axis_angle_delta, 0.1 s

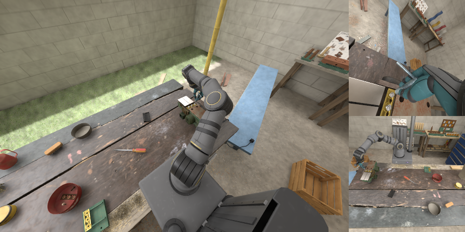R 377 -390 995, -3 19 -98, -54 -83 -15, 1, tips 13 31 104, 21 46 106, 5 44 105. Base. Head -38 52. Camera -1 111 1559, 49 -39 -78, -62 -78 0

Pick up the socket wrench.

position: -0.1 0.1 -0.4; rotation: 0.05 -0.43 0.90 11.6; gripper: 0.0; thumb: 0.2 0.9 -0.3; index: -0.3 -1.1 -0.4; middle: 0.0 -0.1 0.0
base: 0.0 0.0 0.0
head: 0.1 0.0
